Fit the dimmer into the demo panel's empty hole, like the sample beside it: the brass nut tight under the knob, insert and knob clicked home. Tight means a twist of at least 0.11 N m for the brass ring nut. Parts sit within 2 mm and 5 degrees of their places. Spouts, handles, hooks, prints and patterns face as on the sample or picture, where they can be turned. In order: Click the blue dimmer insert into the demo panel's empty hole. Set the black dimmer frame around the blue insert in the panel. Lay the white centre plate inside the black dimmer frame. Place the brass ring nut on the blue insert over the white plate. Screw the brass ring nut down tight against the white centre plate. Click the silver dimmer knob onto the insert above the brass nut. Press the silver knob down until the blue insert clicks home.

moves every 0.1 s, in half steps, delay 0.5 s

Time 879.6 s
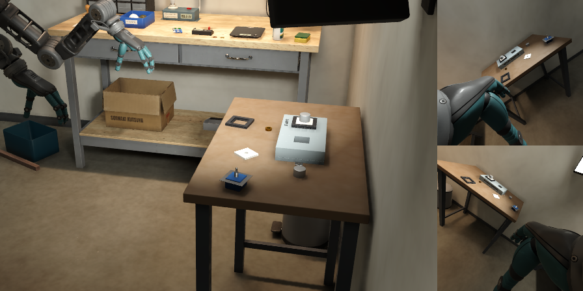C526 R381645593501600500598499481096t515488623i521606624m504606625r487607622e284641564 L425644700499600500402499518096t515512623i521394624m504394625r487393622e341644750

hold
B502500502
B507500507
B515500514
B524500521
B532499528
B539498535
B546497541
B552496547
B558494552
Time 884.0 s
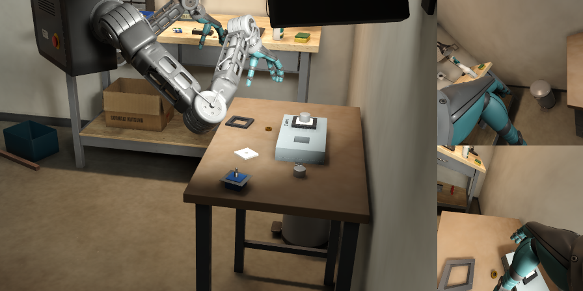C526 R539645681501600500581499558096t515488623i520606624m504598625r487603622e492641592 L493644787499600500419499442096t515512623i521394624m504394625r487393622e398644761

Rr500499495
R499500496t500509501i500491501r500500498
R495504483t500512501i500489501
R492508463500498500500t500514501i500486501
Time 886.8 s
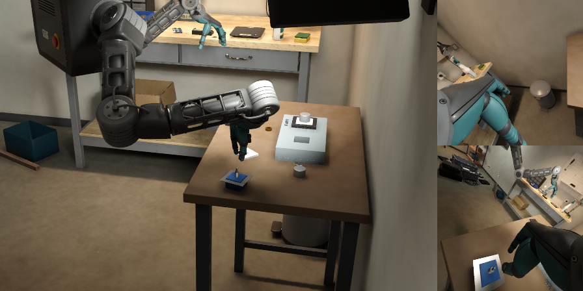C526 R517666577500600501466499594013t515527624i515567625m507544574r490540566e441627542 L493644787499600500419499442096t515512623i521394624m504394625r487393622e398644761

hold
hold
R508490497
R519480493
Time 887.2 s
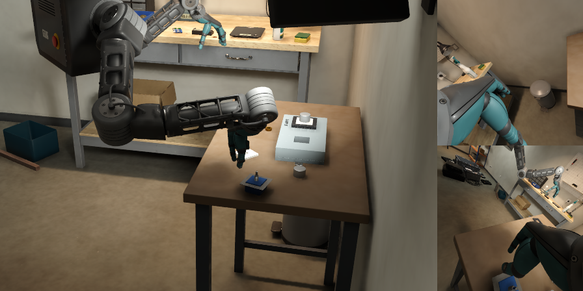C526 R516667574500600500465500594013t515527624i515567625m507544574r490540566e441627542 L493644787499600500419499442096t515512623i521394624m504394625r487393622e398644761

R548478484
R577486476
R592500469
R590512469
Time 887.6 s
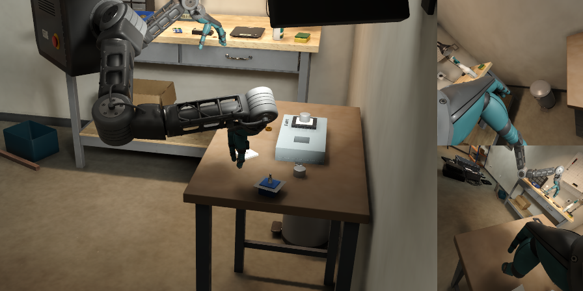C526 R516667574500600500465500594013t515527624i515567625m507544574r490540566e441627542 L492644788499600500419499442096t515512623i521394624m504394625r487393622e398644761

R565520477
R541518487
R515512494
Re504490497
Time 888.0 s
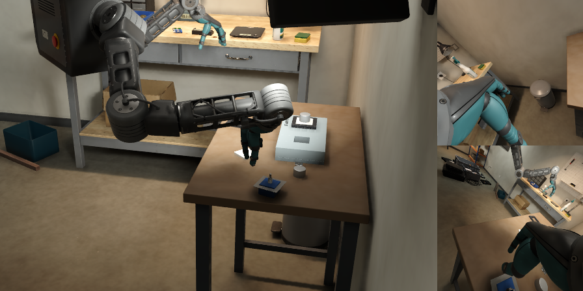C526 R530664570500600501465499594013t515527624i515567625m507544574r490540566e454623542 L493644787499600500419499442096t515512623i521394624m504394625r487393622e398644761

R500502500
hold
hold
R500506500
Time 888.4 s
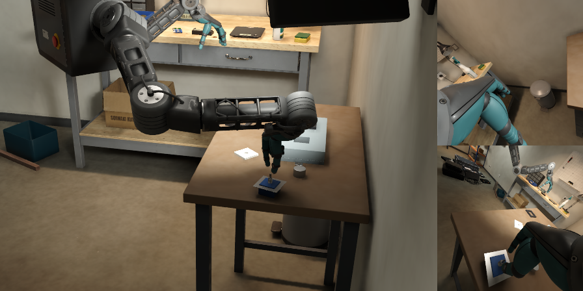C526 R540667567500600501465499594013t515527624i515567625m507544574r490540566e464620544 L493644788499600500419499442096t515512623i521394624m504394625r487393622e398644761

R500512500
R500518500
R500518500
R498524500
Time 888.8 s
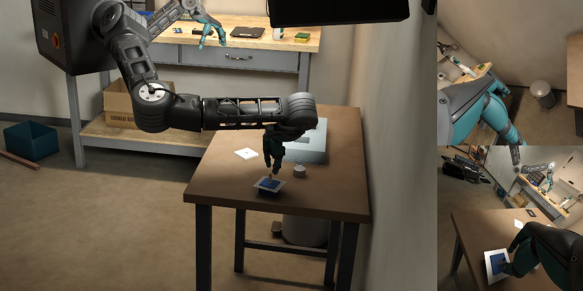C526 R540668567500600500465500594013t515527624i515567625m507544574r490540566e464618543 L493644788499600500419499442096t515512623i521394624m504394625r487393622e398644761

R498528500
R500526500
R500518500
R500510500
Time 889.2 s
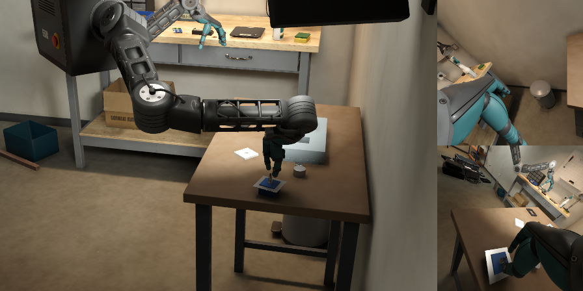C526 R540671567500600500465500594013t515527624i515567625m507544574r490540566e464619544 L493644788499600500419499442096t515512623i521394624m504394625r487393622e398644761

hold
hold
hold
Rt500505500i500496500
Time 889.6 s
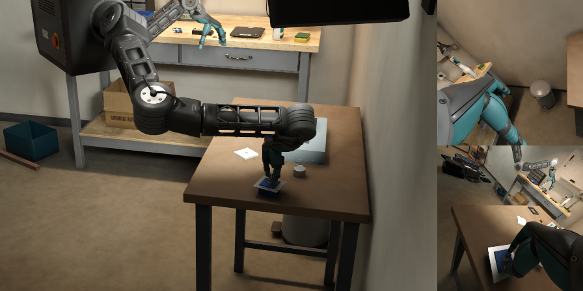C526 R540675567500600500465500594013t515527624i515567625m507544574r490540566e464620544 L493644788499600500419499442096t515512623i521394624m504394625r487393622e398644761

hold
Rt500505500i500496500
Rt500504500i501495500
Rt500504500
Rt500504500i501495500
Rt500504500i500495500
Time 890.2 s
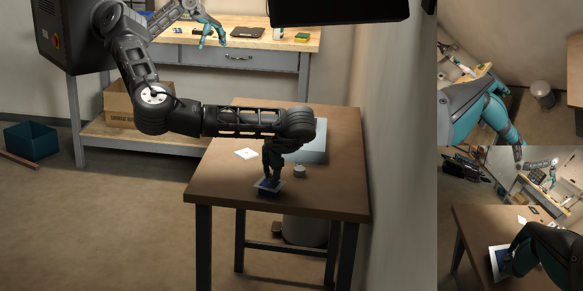C526 R540676567500600500465500594010t515529624i515565625m507544574r490540566e464620544 L493644788499600500419499442096t515512623i521394624m504394625r487393622e398644761

Rt499500500i500499500
Rt500504498i500496498m500500499r500500499
Rt501508497i501492497m500500497r500500497
Rt502512496i502489496
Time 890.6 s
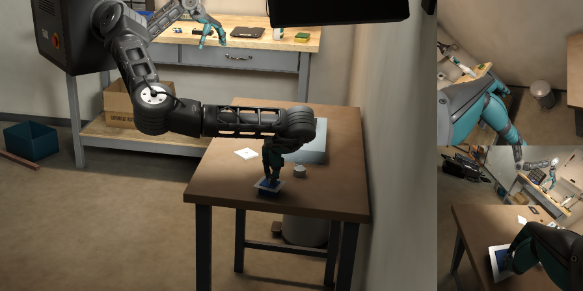C526 R540676567500600500465500594003t515534624i516560625m507544574r490540566e464620544 L493644788499600500419499442096t515512623i521394624m504394625r487393622e398644761

Rt501511497m500500497r500500497
R503492504498500500500m500500497r500500497
R504482510m500500497
R512468526496498499500m500500497r500500497
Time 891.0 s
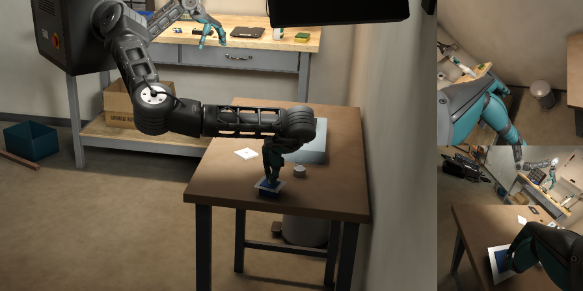C526 R540676567500600500465500594001t515535624i516558625m507544574r490540565e464620544 L493644788499600500419499442096t515512623i521394624m504394625r487393622e398644761

R525458553495496497500m500500497
R537456579493492497500m500500497r500501497e541472506
R544460598491488497500e560458511
R542468599491486497500m500500497r500501498e567446514
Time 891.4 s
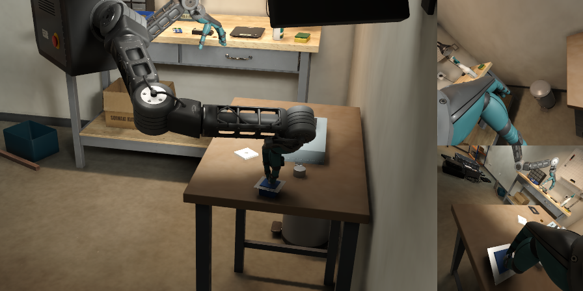C526 R540675567500600500465500594000t515536624i516558625m507544570r490541561e464620544 L492644788499600500419499442096t515512623i521394624m504394625r487393622e398644761

R536478587495486497500
R532486576496486499500t502510497m500501498r500501499
R529488566496488499500
R525488553497490496500e544466523
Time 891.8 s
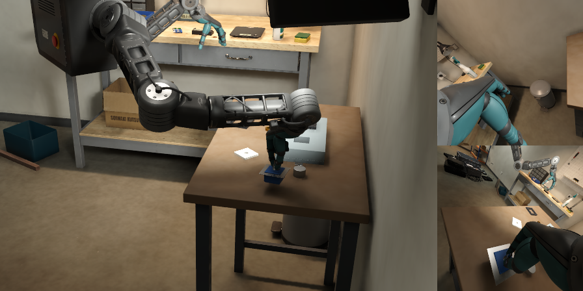C526 R545667579502600496462505592000t515536624i516558625m507544566r490541558e472615546 L492644788499600500419499442096t515512623i521394624m504394625r487393622e398644761

R519492544497490496500e528506524
R517496544498492498500e525534530
R519494546498492498500
R523494553498490498500
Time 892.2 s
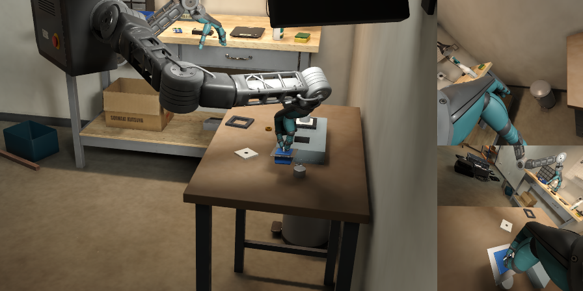C526 R552663597503600491453510587000t515536624i516558625m507545564r490542557e485602550 L492644787499600500419499442096t515512623i521394624m504394625r487393622e398644761

R530494572495488497500
R539494593495488495500
R543494603493488495500
R539498595493492495500
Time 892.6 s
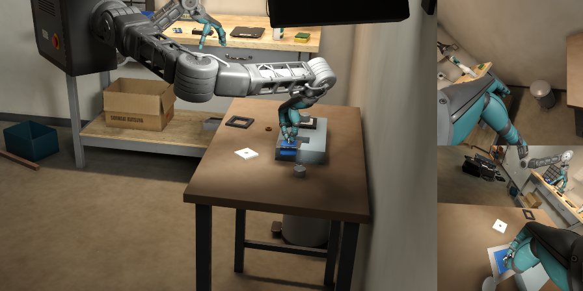C526 R556662606506599489448513584000t515536624i516558625m507545563r490542556e490606556 L492644787499600500419499442096t515512623i521394624m504394625r487393622e398644761

R529504568
R516510540497500496500
R506508515
hold
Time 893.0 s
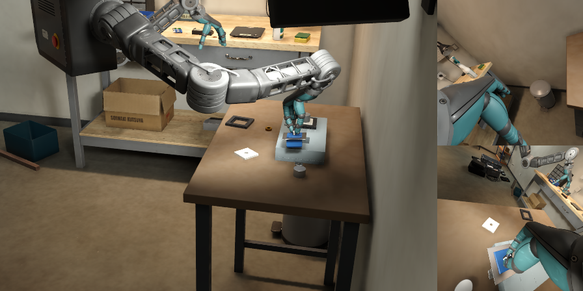C526 R562661621509599487442516580000t515536624i516558625m507545563r490542556e499617572 L492644788499600500419499442096t515512623i521394624m504394625r487393622e398644761

hold
R502498500
R504500501500504500500
R507502505500506500500
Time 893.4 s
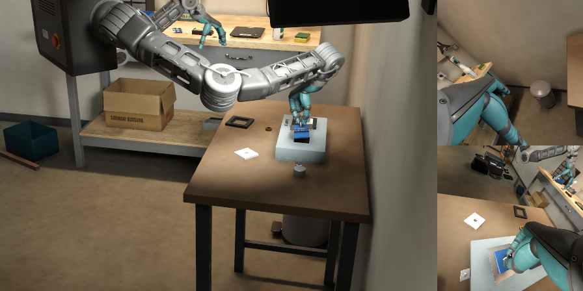C526 R567662633511598483440520578000t515536624i516558625m507545563r490543556e503619582 L493644788499600500419499442096t515512623i521394624m504394625r487393622e398644761

R507504505500510500500
R505504503500510500500
R502506500
R500508500
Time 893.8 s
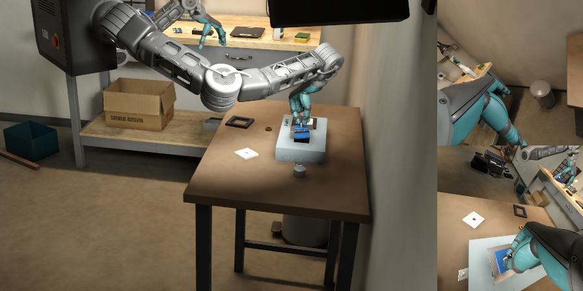C526 R568662633511598484440520578000t515536624i516558625m507545563r490543556e503619582 L492644787499600500419499442096t515512623i521394624m504394625r487393622e398644761

R498508502
R497506507
R495504507
R495504507
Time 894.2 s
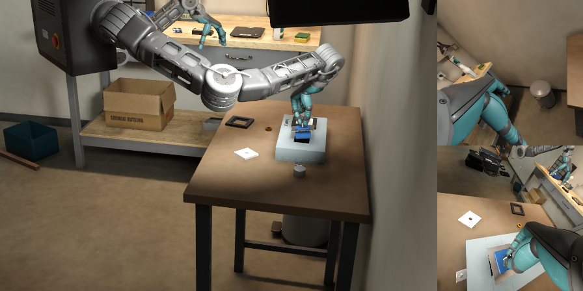C526 R569663634510598483445520581000t515536624i516558625m507545563r490543556e503620582 L493644788499600500419499442096t515512623i521394624m504394625r487393622e398644761

R500506500507500505500
R505508495514500510500
R507508491516500512500
R505508493516500512500
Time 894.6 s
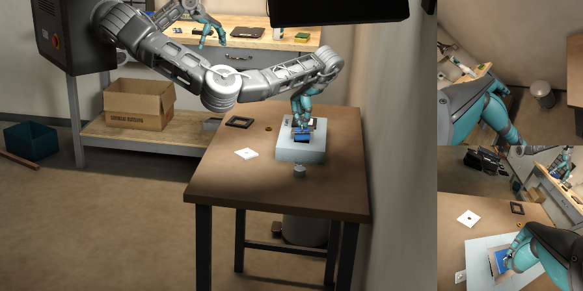C526 R568664635510598483445520581000t515536624i516558625m507545563r490543556e503621583 L492644787499600500419499442096t515512623i521394624m504394625r487393622e398644761

R505508493516500512500
R505510491516500510500
R505510493511500506500
R503510495
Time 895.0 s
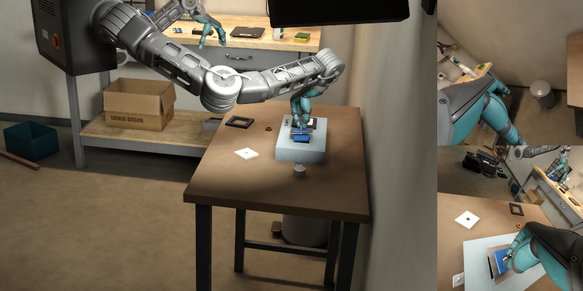C526 R568666635506599489445513582000t515536624i516558625m507545563r490543556e503621584 L493644787499600500419499442096t515512623i521394624m504394625r487393622e398644761

R504508497
R502510498
R502512498
R500512500
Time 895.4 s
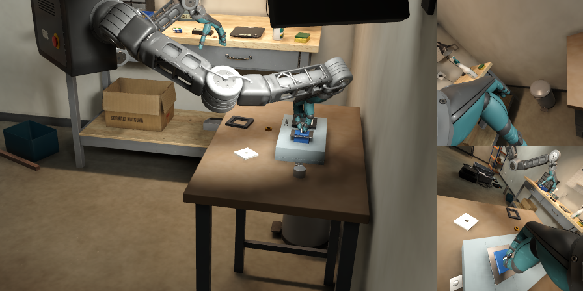C526 R569668633499600499444500583000t515536624i516558625m507545563r490543556e504622586 L493644787499600500419499442096t515512623i521394624m504394625r487393622e398644761

R500512500
R500512500
R500512500
R500514500
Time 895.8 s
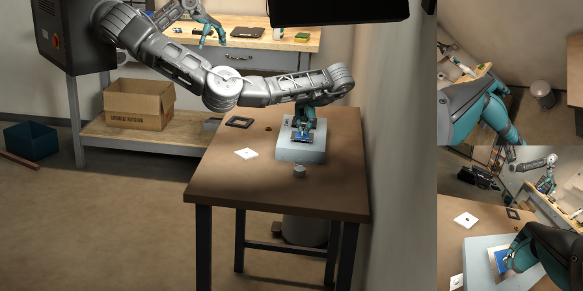C526 R569670633498600501444498583000t515536624i516558625m507545563r490542556e504622587 L493644787499600500419499442096t515512623i521394624m504394625r487393622e398644761

R500518500
R498522500
R498524500
R496528499
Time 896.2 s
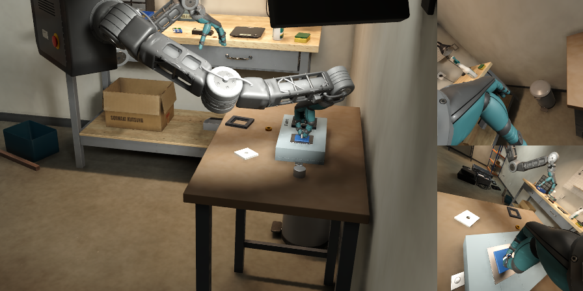C526 R570672633498600501444498583000t516536624i516557625m507545563r490543556e504623587 L493644787499600500419499442096t515512623i521394624m504394625r487393622e398644761

R496534499
R494538499
R494542499
R494546499
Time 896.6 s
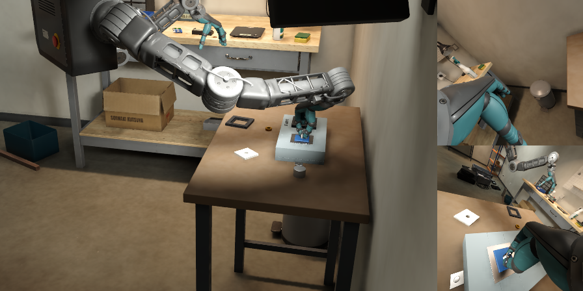C526 R570672633498600501444498583000t517537624i517557625m507545563r490543556e504623587 L493644787500600500419499442096t515512623i521394624m504394625r487393622e398644761

R496502501500500500500
R494502501
hold
hold
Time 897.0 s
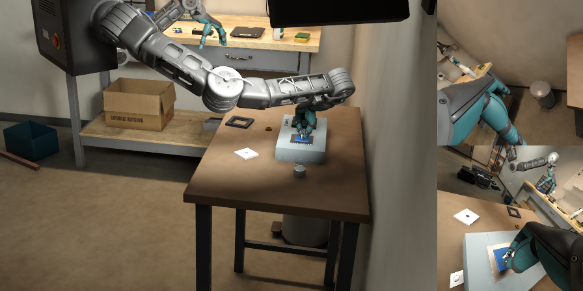C526 R570673633498600501444498583000t518537624i517558625m507545563r490542556e504623588 L493644787500600500419499442096t515512623i521394624m504394625r487393622e398644761

hold
hold
R496502499498500500500
R496500499
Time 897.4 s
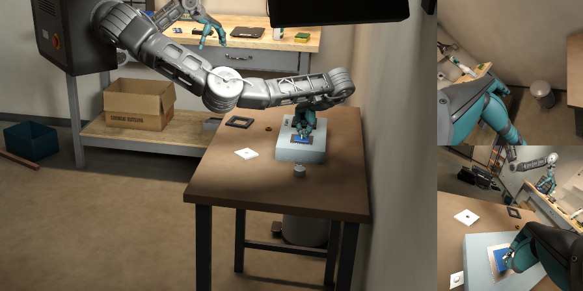C526 R570673633498600501444498583000t517537624i516557625m507545563r490543556e504623588 L492644788499600500419499442096t515512623i521394624m504394625r487393622e398644761

hold
R498498500
hold
hold
Rt501508498i501493498
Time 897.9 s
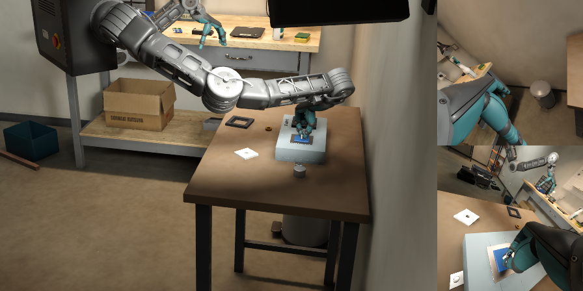C526 R570673633498600501444498583000t516537624i516557625m507545563r490543556e504623587 L493643788500600500419499442096t515512623i521394624m504394625r487393622e398644761

R498498500t500503499i500498499
Rt500499500i500501500
R498496500t500497500i500503500
R498484500t500495500i500505500
R500468500t500482500i499517500m500498503r500499504
R498442502500498500500t500472499i499527500m500499504r500498506
R494420511500496500500t499465500i499534500m500499508r500498507
R478416528500492500500i500525500r500499505
R461428549500486500500m499500506r500500503e501490494
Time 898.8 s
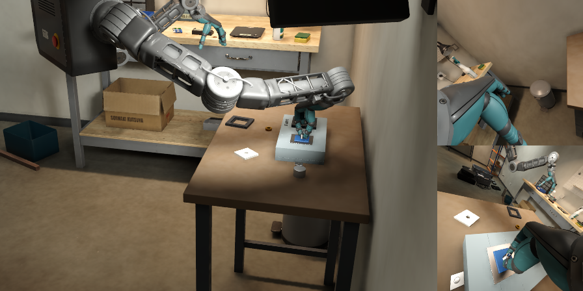C526 R569672633498600501444498583004t516533624i516559625m507545563r490543556e504623587 L493644788499600500419499442096t515512623i521394624m504394625r487393622e398644761

R442460570500478500500r500500502e501492496
R430490584500474500500e501502504
R425516589500470500500m500500501
R423530589500468500500
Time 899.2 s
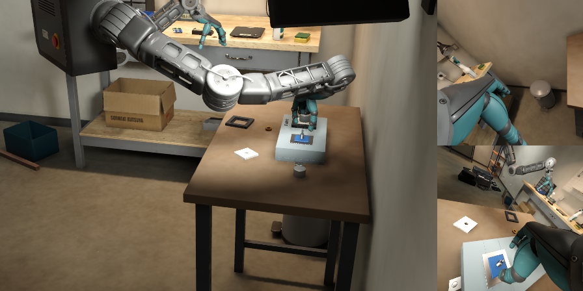C526 R568659634498600500443498582052t515501625i515593626m507543570r490540563e505620585 L493644787499600500419499442096t515512623i521394624m504394625r487393622e398644761

R427542587500466500500
R430546584500468500500
R432552582500468500500
R432554582502470500500
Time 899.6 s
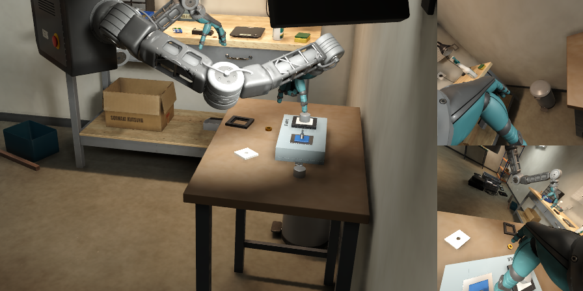C526 R556652649499600500431500572063t515493624i515600625m506544574r490540566e505620586 L493644787499600500419499442096t515512623i521394624m504394625r487393622e398644761

R432558580502474500500
R433560577500480500500
R439558573500486500500
R447554563
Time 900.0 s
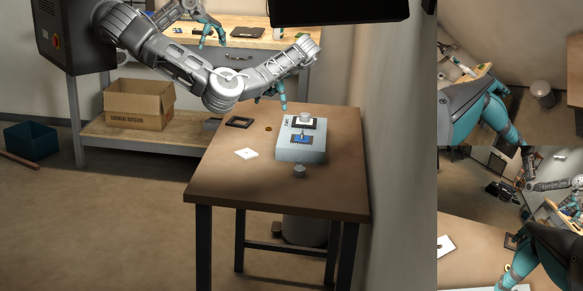C526 R541661666500600499416500554063t515493624i515600625m506543574r490540566e504627595 L493644788499600500419499442096t515512623i521394624m504394625r487393622e398644761

R464544544
R477530524500500500500
R491514509
hold
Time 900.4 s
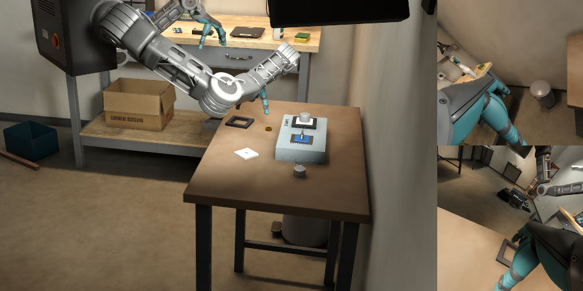C526 R528673682500600499408500539063t515493624i515600625m506543574r490540566e502634606 L493644787499600500419499442096t515512623i521394624m504394625r487393622e398644761

hold
R500500500
hold
R502504502
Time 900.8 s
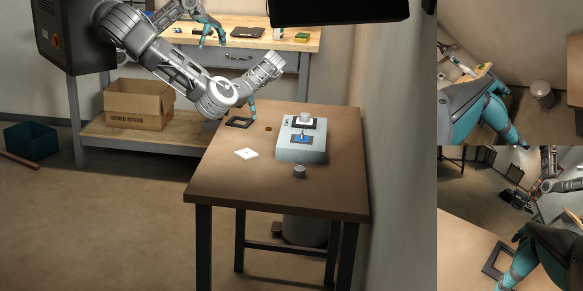C526 R521681690500600499407500537063t515493624i515600625m506543574r490540566e500637610 L492644788499600500419499442096t515512623i521394624m504394625r487393622e398644761

R507506503502500500500
R507508503
R504508501502502500500
R502510502
R500510500
R500510500
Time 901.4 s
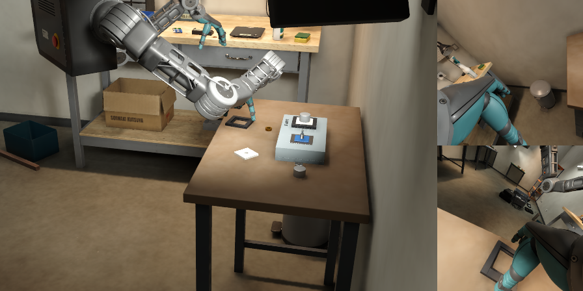C526 R521681690500600499407500537063t515493624i515600625m506543574r490540566e500637610 L493644787499600500419499442096t515512623i521394624m504394625r487393622e398644761

R500510500
R500510500
R500510500
R500510500
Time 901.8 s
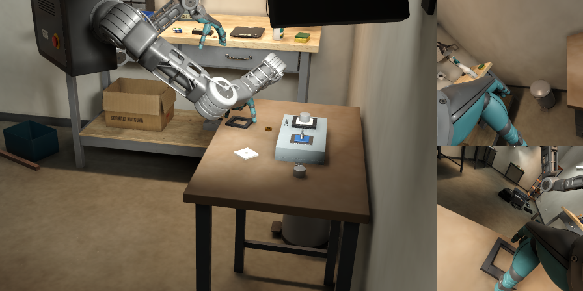C526 R522683691500600500408500538063t515493624i515600625m506543574r490540566e499638611 L493644787499600500419499442096t515512623i521394624m504394625r487393622e398644761

R500510500
hold
R500500500
hold
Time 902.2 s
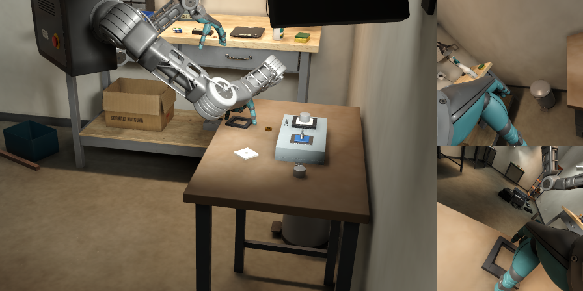C526 R522685691500600500408500538063t515493624i515600625m506543574r490540566e499638611 L493644788499600500419499442096t515512623i521394624m504394625r487393622e398644761

R500500498
hold
hold
hold
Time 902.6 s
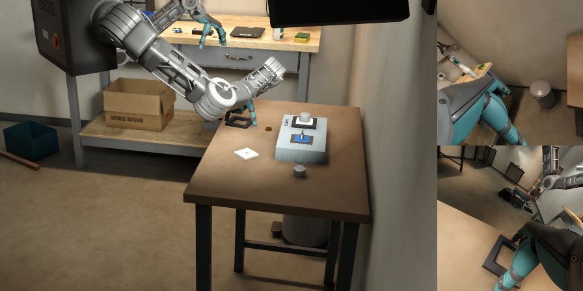C526 R522686691500600500408500538064t515493624i515600625m506543574r490540566e499638611 L493644787499600500419499442096t515512623i521394624m504394625r487393622e398644761

Rt501505500i500495500
R500500500
Ri500495500
R500500500t500504500i500495500
Rt500505500i500494500
R500500500i500494500
Ri500497501
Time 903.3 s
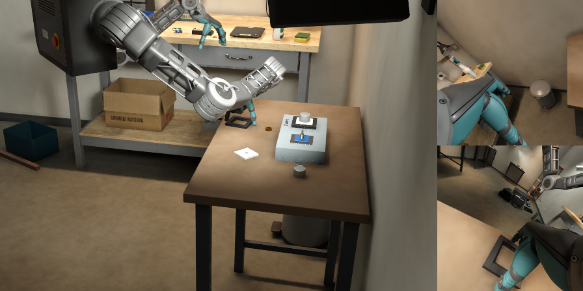C526 R522686691500600500408500538060t515496625i515598625m506543574r490540566e499638611 L493644788499600500419499442096t515512623i521394624m504394625r487393622e398644761

Rt500507501i500493501m500500498r500500499
Rt500512501i501488501m500500497r500500497
Rt500512501i501487501m500500497
R502496498t500512501i501487501m500500497r500500497
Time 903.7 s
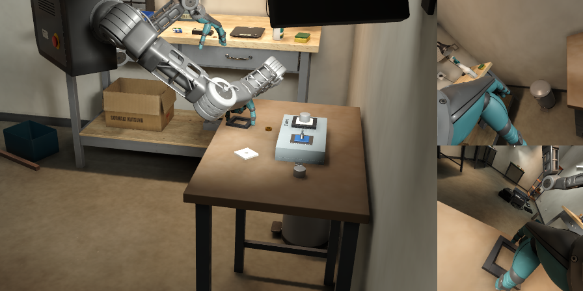C526 R522686691500600500408500538054t515500624i515594625m506543574r490540566e499638611 L493644788499600500419499442096t515512623i521394624m504394625r487393622e398644761

R507488491m500500497r500500497
R517476479t500513501m500500497
R532462460m500500497r500500497
R547454442500496500500
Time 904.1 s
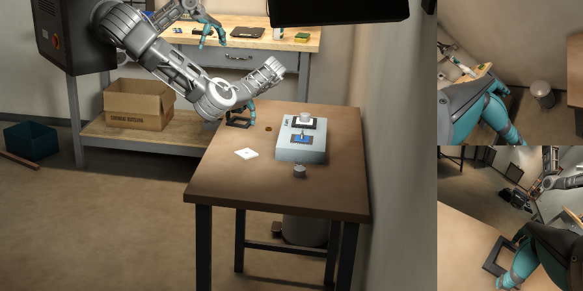C526 R522686691500600500408500538053t515501624i515593625m506544572r490540564e499638611 L493644788499600500419499442096t515512623i521394624m504394625r487393622e398644761

R559452426500494500500m500500497r500501497
R566452419498492500500e526452459
R567454414498492500500t501513501m500500497r500501498e530440457
R569458414500490500500e528436461
